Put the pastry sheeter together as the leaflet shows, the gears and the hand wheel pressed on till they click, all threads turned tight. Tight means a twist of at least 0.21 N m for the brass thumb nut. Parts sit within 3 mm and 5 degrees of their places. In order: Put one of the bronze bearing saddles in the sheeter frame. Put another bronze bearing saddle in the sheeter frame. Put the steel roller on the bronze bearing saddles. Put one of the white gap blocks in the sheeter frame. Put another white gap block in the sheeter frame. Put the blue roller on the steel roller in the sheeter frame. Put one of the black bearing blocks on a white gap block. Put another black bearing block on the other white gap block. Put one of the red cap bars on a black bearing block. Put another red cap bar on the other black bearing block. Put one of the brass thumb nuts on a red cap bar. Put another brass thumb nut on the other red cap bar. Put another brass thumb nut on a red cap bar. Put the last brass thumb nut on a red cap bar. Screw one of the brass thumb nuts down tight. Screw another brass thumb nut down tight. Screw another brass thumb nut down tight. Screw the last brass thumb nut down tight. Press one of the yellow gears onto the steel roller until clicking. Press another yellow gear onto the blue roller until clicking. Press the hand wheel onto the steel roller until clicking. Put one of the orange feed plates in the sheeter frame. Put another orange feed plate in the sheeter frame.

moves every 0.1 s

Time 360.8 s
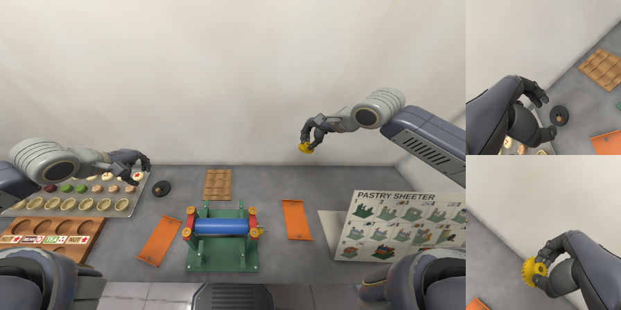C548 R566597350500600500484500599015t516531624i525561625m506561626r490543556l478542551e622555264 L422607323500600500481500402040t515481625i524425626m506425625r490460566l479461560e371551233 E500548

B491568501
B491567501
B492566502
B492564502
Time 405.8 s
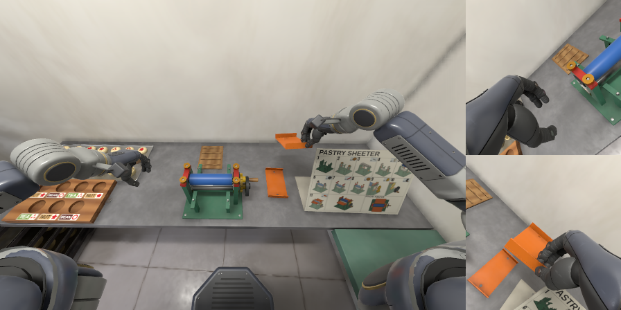C548 R566597349501600500484500599000t517544623i523557625m506553625r490543556l478542550e621571267 L423608323501600500481500402040t515481625i524425626m506425625r490460566l479461560e372551233 E500548

hold
hold
hold
hold
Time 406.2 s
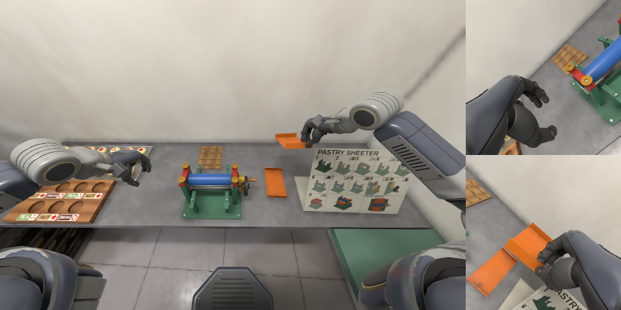C548 R565598349501600500484500599000t517544623i523557625m506553625r490543556l478542550e619571268 L422608323500600500481500402040t515481625i524425626m506425625r490460566l479461560e371551233 E500548

R493500499502495501500
R485503501503490503500
R477504502504485505500
R472505503504481506500
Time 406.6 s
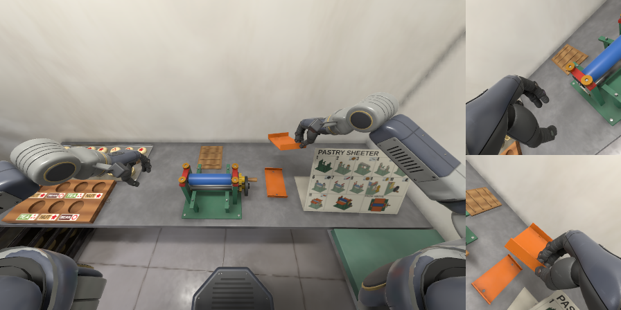C548 R561599350498600502474497597000t517544623i523557625m506553625r490543556l478542550e618575269 L422608323500600500481500402040t515481625i524425626m506425625r490460566l479461560e371551233 E500548

R466507504505477507500
R460509505507474508500e489522510
R457510505507472508500
R457510505507471508500
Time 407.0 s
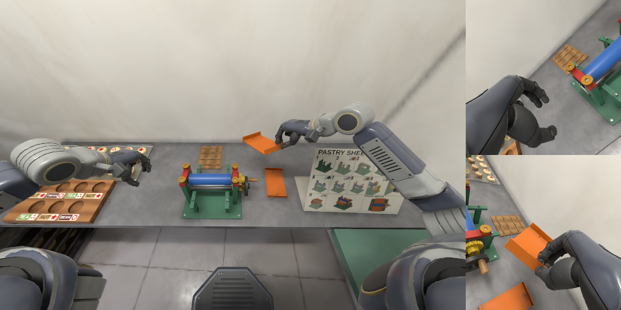C548 R542603353484598507438484577000t517544623i523556625m506553625r490543556l478542550e614584274 L422608323500600500481500402040t515481625i524425626m506425625r490460566l479461560e371551233 E500548

R456509506507470509500
R456510506507470509500
R456510506507470509500e470516527
R456510506507470509500e467511529
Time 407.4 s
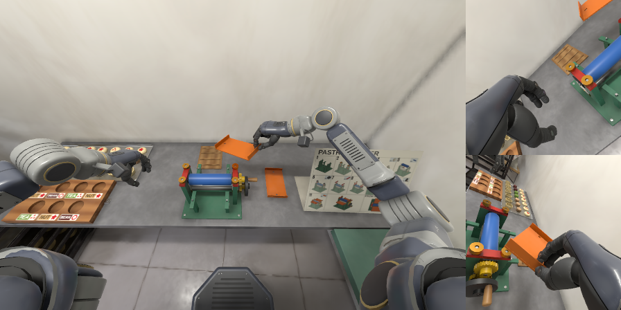C548 R522608356469595505414469541000t517544623i523556625m506553625r490543556l478542550e602593285 L422608323500600500481500402040t515481625i524425626m506425625r490460566l479461560e371551233 E500548

R458509506507472509500e464507531
R460509505507473508500e462504530
R465508505506476507500e462499528
R471506504505480507500e465496524
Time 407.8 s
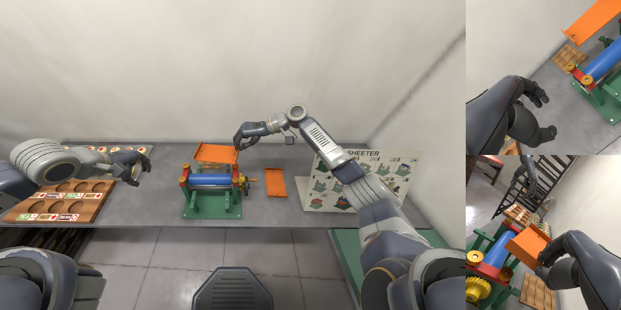C548 R504612359457590498410457501000t517544623i523556625m506553625r490543556l478542550e586594298 L423608323500600500481500402040t515481625i524425626m506425625r490460566l479461560e371551233 E500548

R478504503504485506500
R484503502503490504500
R493500500502495502500
R499499499501498501500
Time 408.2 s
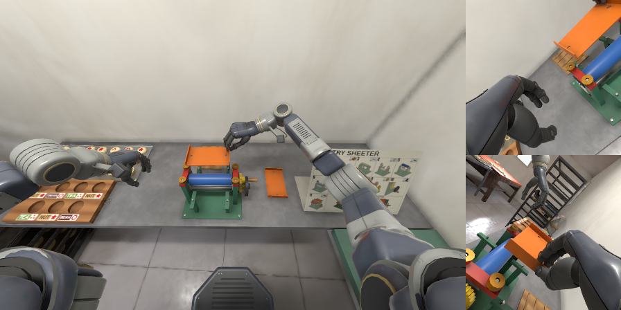C548 R496614360453588495413452484000t517544623i523556625m506553625r490543556l478542550e577593303 L423608323500600500481500402040t515481625i524425626m506425625r490460566l479461560e372551233 E500548

hold
Rt504544469m496470476
hold
hold
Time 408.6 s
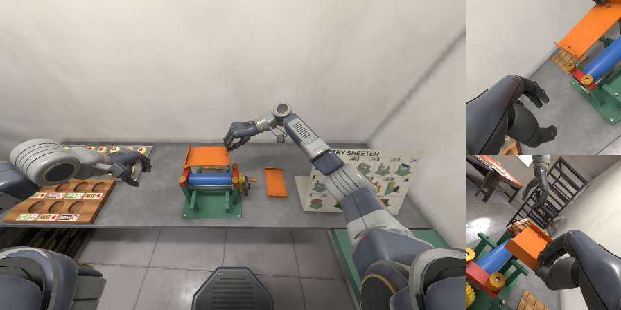C548 R496614360453588495414452483000t517544623i523556625m506553625r490543556l478542550e577593304 L423608323500600500481500402040t515481625i524425626m506425625r490460566l479461560e371551233 E500548

R502499498
R503500498
hold
hold
hold
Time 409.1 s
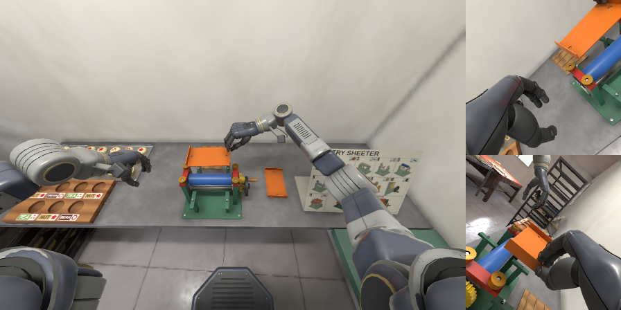C548 R497614360453588495414452483000t517544623i523556625m507553625r490543556l478542550e577593303 L423608323500600500481500402040t515481625i524425626m506425625r490460566l479461560e371551233 E500548

B501500500
B508499499
B520499498
R501500502499500501500 B531498498
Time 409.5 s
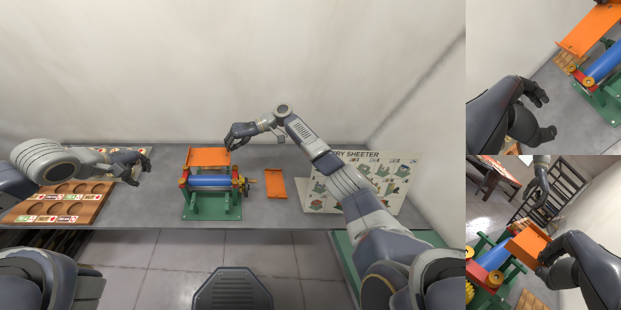C548 R497614361453588495414453483000t517544623i523556625m507553625r490543556l478542550e577593306 L423607324500600501481501402040t515481625i524425626m506425625r490460566l479461560e372552235 E500548

B538498498
R501501504 B537498497
B529498498
B515499499
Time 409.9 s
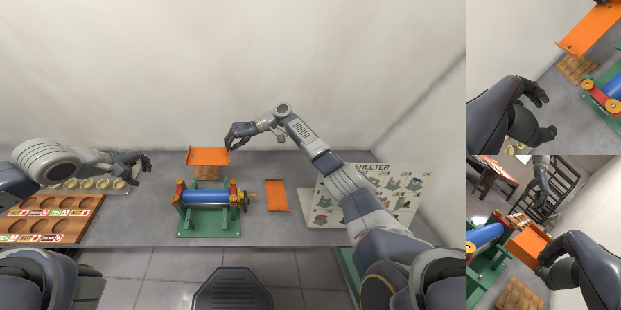C548 R497615360452588494414452484000t517544623i523556625m507553625r490543556l478542550e577593303 L423608323500600500481500402040t515481625i524425626m506425625r490460566l479461560e371551232 E500548

hold
hold
hold
R501501502
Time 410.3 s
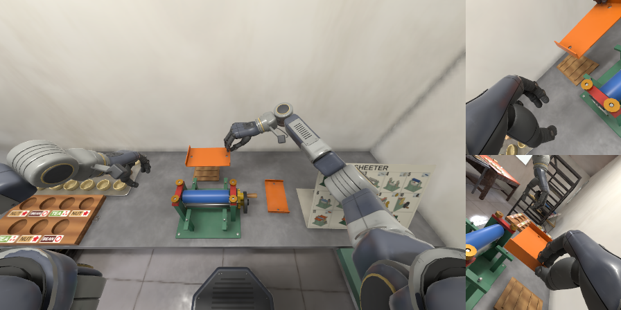C548 R497613360452588495414452483000t517544623i523556625m507553625r490543556l478542550e577593305 L422607323500600501482501402040t515481625i524425626m506425625r490460566l479461560e372551234 E500548

hold
hold
hold
hold
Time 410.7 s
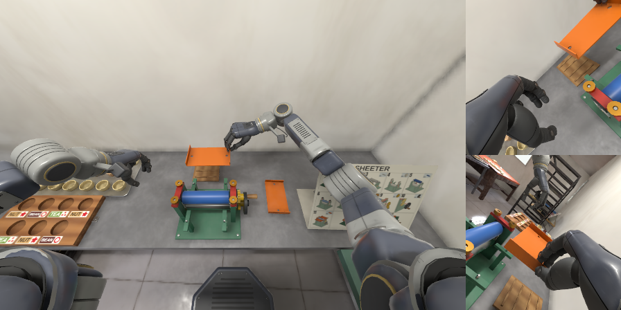C548 R497614360452588494414452484000t517544623i523556625m507553625r490543556l478542550e577593303 L423608323500600500481500402040t515481625i524425626m506425625r490460566l479461560e371551232 E500548

hold
R501500498
R500509500
R499519500
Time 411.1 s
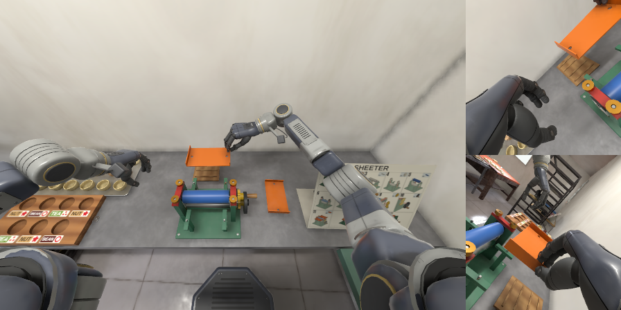C548 R497615360452588494414452484000t517544623i523556625m507553625r490543556l478542550e577594304 L423608323500600500481500402040t515481625i524425626m506425625r490460566l479461560e371551233 E500548

R498528499499501501500
R498533498
R498534495
R498532492500500502500e497512493
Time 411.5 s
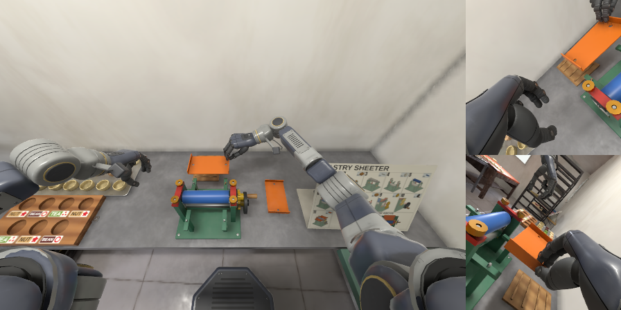C548 R495630360452587494414452485000t517544623i523556625m507553625r490543556l478542550e574600301 L423608323500600500481500402040t515481625i524425626m506425625r490460566l479461560e371551233 E500548

R499526484e504515488
R501519477e509518483
R501513476
R501509480
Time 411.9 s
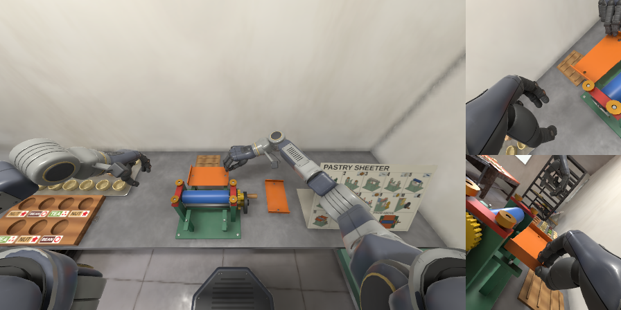C548 R495639353451587494414451485000t517544623i523556625m507553625r490543556l478542550e577606294 L423607323500600500481500402040t515481625i524425626m506425625r490460566l479461560e371551232 E500548

R501504488
hold
hold
hold
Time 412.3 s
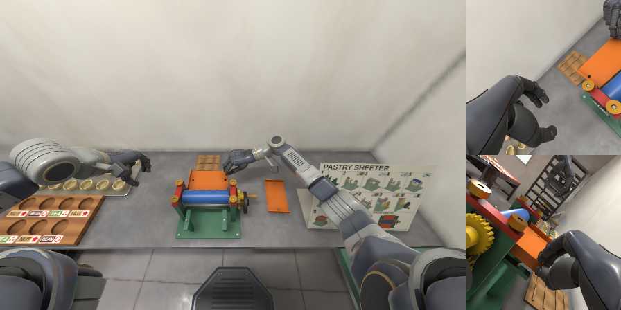C548 R495641349451587494414451485000t517544623i523556625m507553625r490543556l478542550e577608293 L423608323500600500481500402040t515481625i524425626m506425625r490460566l479461560e371551233 E500548

R501500497500501500500
R501502495
R501503495500501500500
R501502496
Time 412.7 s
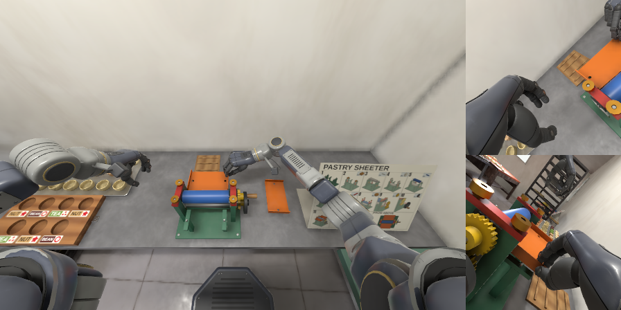C548 R495642348452587495414451486000t517544623i523556625m507553625r490543556l478542550e578609291 L423607323500600500481500402040t515481625i524425626m506425625r490460566l479461560e371551233 E500548

R501502497
R501503498500500500500
R501503499
R501503499
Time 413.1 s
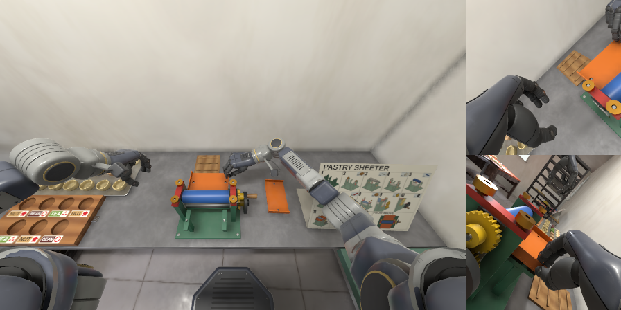C548 R495644348452588495413452486000t517544623i523556625m507553625r490543556l478542550e578610291 L423608323500600500481500402040t515481625i524425626m506425625r490460566l479461560e371551233 E500548

R501503499
R501504498
R500504498
R500503499
